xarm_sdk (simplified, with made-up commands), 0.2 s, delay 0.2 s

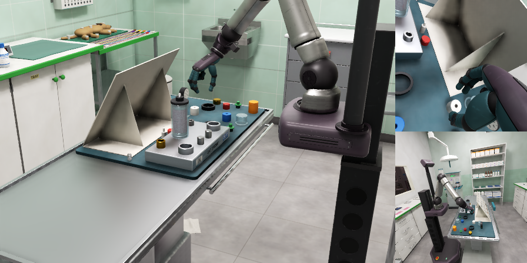R 496 -157 126, 0 1 -100, 78 63 1, 41, tips 15 19 124, 23 75 126, 7 75 125, -10 40 67, -21 40 59. Base. Camera -77 1448 635, 32 -87 -37, -94 -35 0
arm.set_servo_cartesian([495.8, -156.6, 125.7, 179.6, -0.3, 129.1])
arm.set_gripper_position(364)
arm.move_thumb(14.6, 19.0, 124.1)
arm.move_index(23.5, 75.2, 125.5)
arm.move_middle(6.7, 74.9, 125.0)
arm.move_ring(-9.8, 40.0, 66.5)
arm.move_little(-21.1, 39.6, 59.4)
base.move(0.0, 0.0, 0.0)

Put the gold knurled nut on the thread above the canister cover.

arm.set_servo_cartesian([495.5, -262.1, 87.5, 180.0, -0.2, 130.7])
arm.set_gripper_position(367)
arm.move_thumb(14.7, 18.8, 124.1)
arm.move_index(23.5, 75.1, 125.6)
arm.move_middle(6.7, 75.0, 124.9)
arm.move_little(-21.8, 39.4, 58.7)
base.move(0.0, -0.1, 0.0)
